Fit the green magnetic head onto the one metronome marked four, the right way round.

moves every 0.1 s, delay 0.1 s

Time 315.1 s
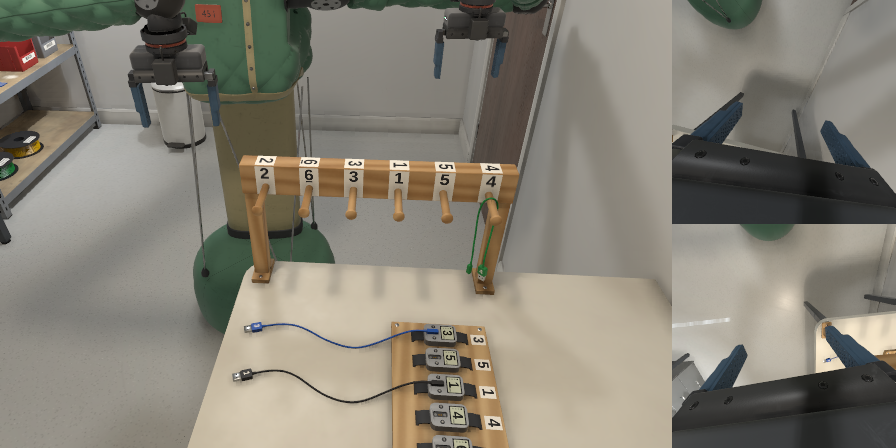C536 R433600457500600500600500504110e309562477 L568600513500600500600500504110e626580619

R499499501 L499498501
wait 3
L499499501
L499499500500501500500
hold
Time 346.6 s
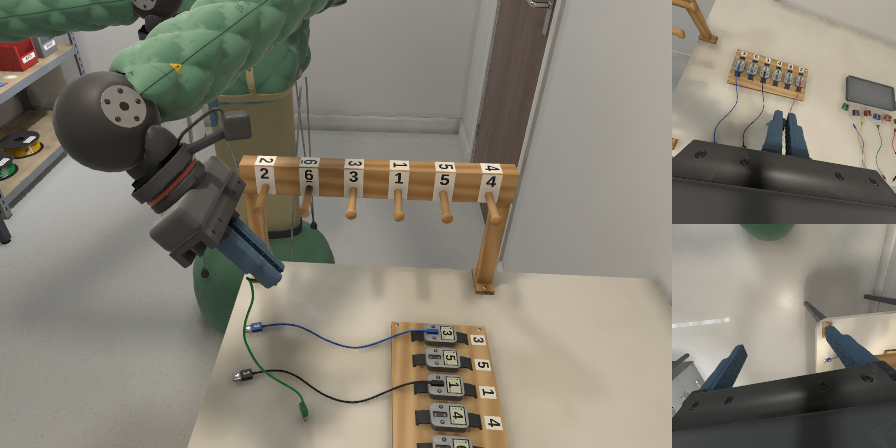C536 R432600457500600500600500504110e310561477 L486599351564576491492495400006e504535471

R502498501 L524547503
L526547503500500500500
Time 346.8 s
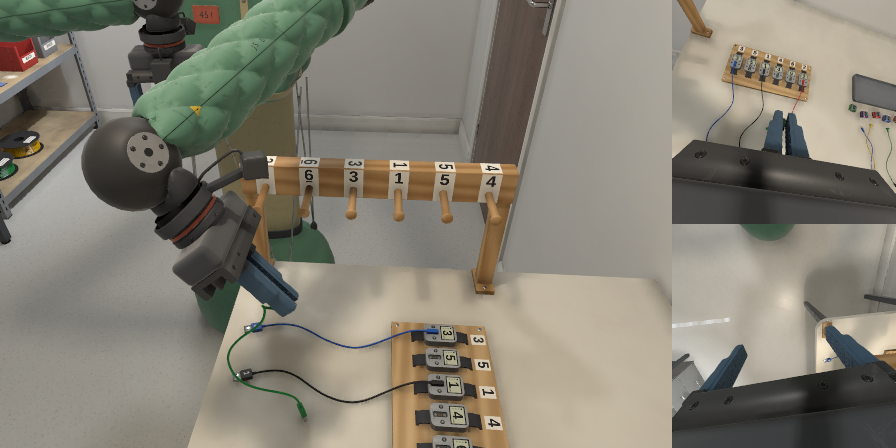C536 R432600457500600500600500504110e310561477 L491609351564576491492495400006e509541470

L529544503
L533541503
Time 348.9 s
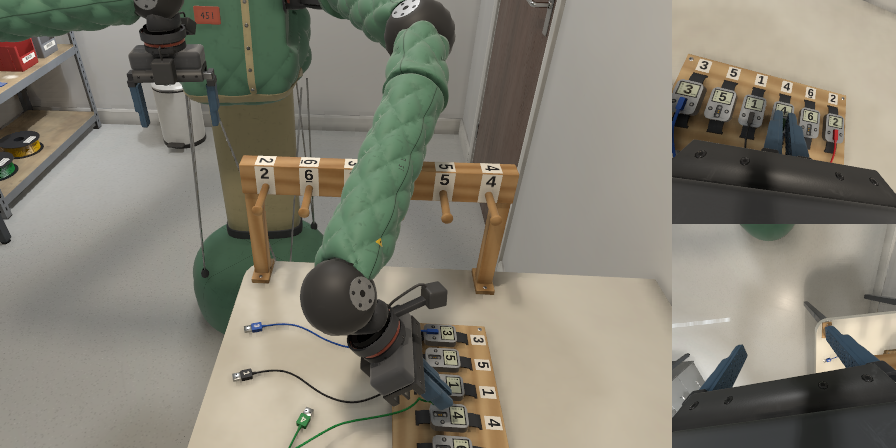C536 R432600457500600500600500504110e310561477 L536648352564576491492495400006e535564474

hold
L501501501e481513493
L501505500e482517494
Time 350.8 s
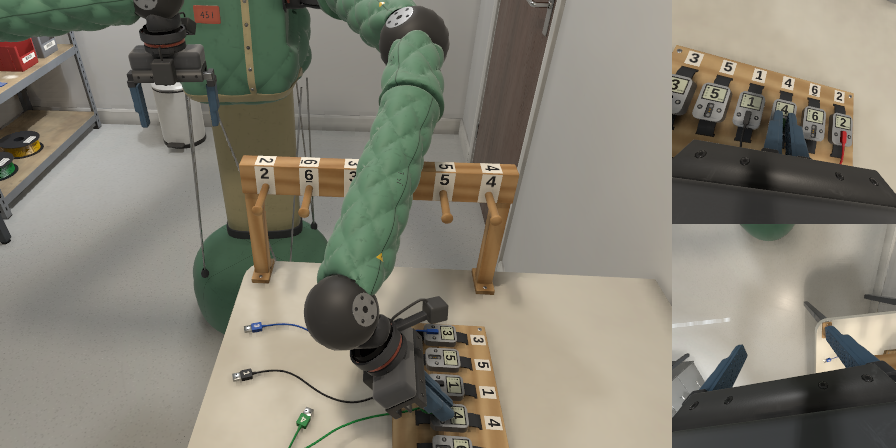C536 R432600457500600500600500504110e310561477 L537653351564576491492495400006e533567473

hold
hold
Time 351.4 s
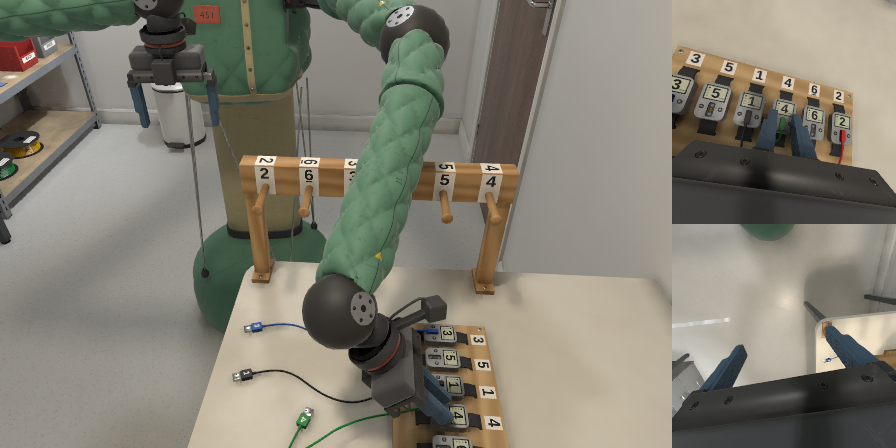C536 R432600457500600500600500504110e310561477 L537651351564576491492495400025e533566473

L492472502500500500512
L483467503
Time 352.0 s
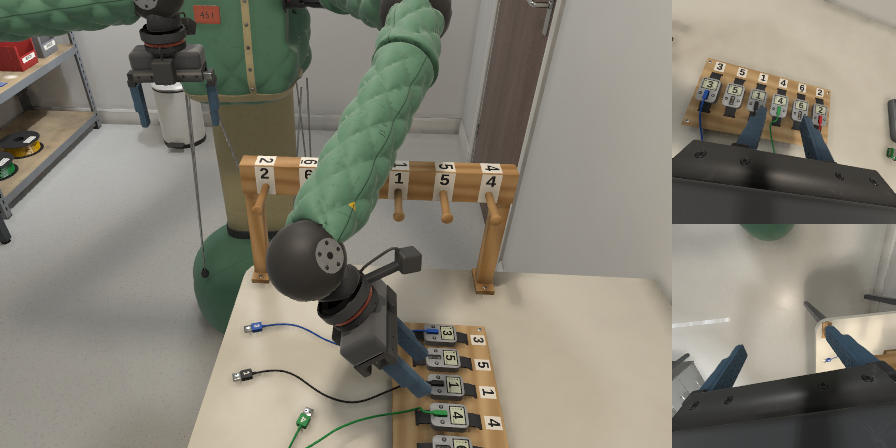C536 R432600457500600500600500504110e310561477 L525631352564576491492495400050e532553473

L489483502
L495493502
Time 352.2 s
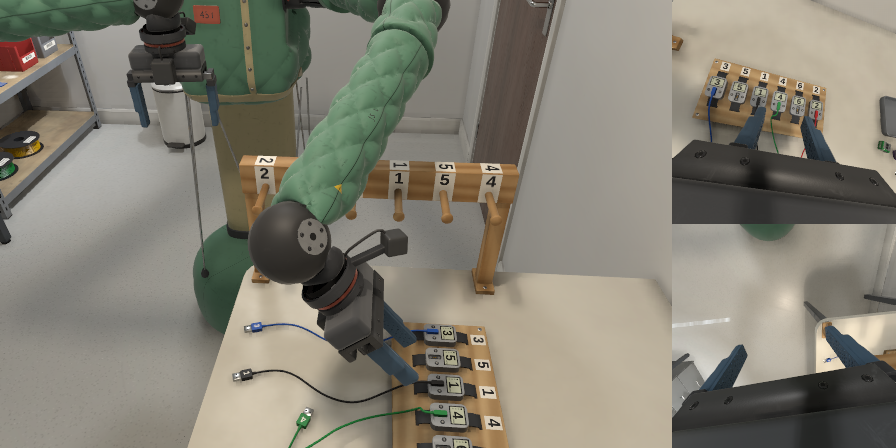C536 R432600457500600500600500504110e310561477 L522628352564577491492495400050e531551473

hold
hold
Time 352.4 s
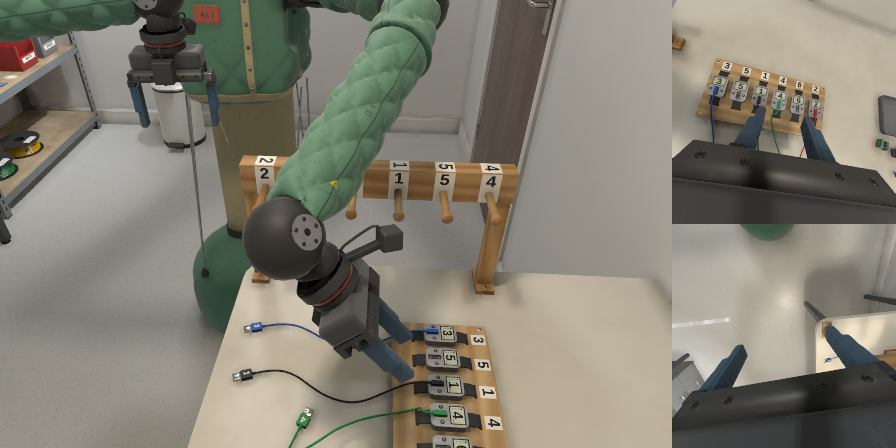C536 R432600457500600500600500504110e310561477 L522627352564577491492495400050e531551473

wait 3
L501498502
hold
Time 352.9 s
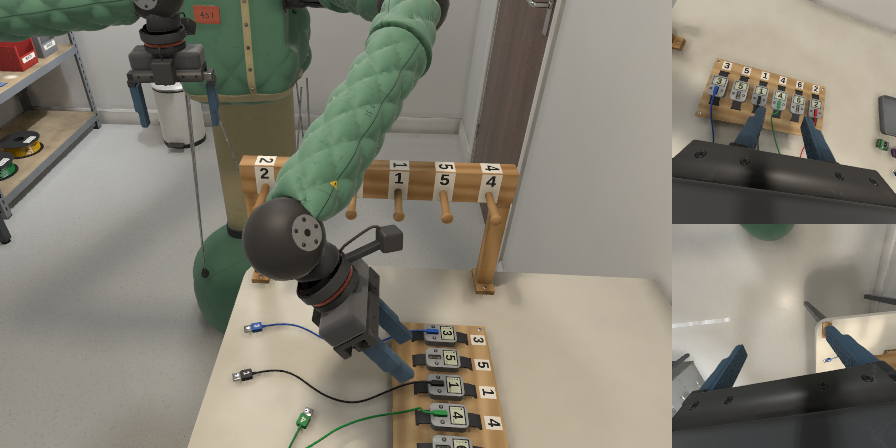C536 R432600457500600500600500504110e309561477 L522627352564577491492495400050e531551473

hold
hold
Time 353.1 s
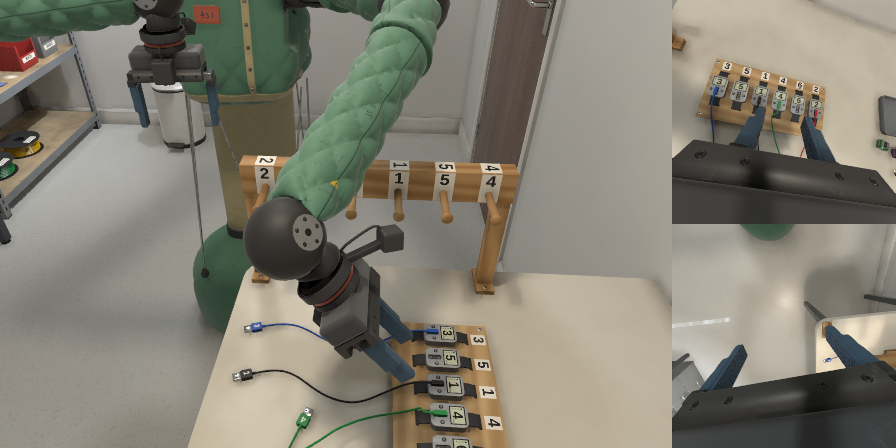C536 R432600457500600500600500504110e309561477 L522627352564577491492495400050e531551473

hold
hold
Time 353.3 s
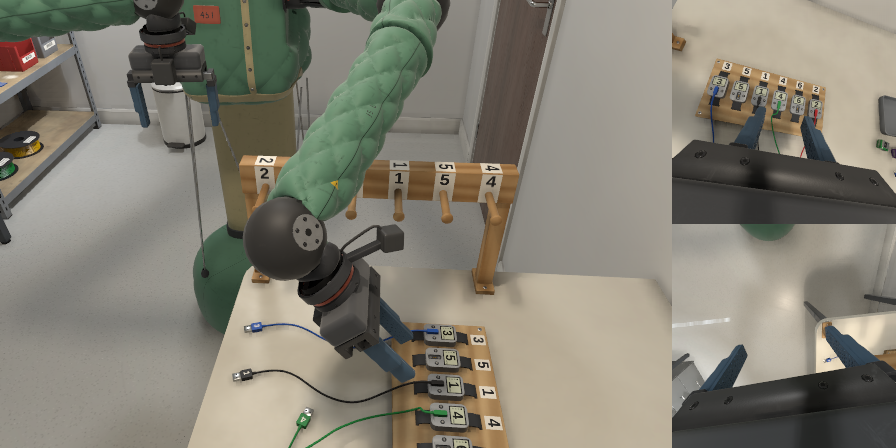C536 R432600457500600500600500504110e309561477 L522627352564577491492495400050e531551473

hold
hold
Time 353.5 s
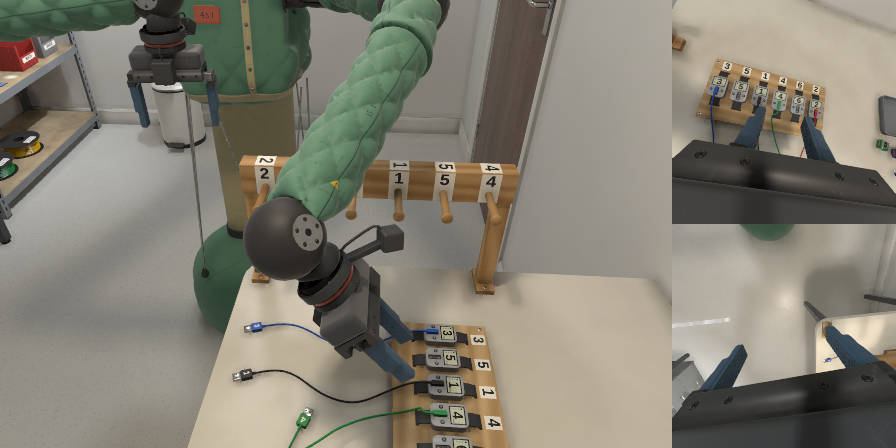C536 R432600457500600500600500504110e310561477 L522627352564577491492495400050e531551473

hold
hold
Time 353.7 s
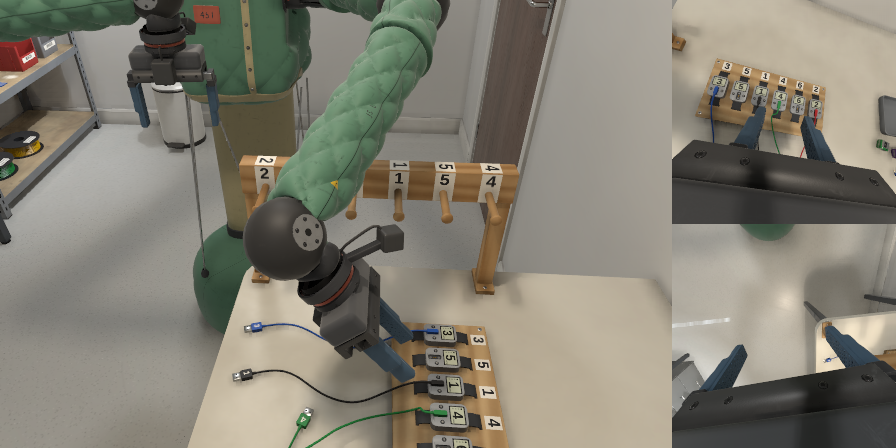C536 R432600457500600500600500504110e310561477 L522627352564577491492495400050e531551473

done
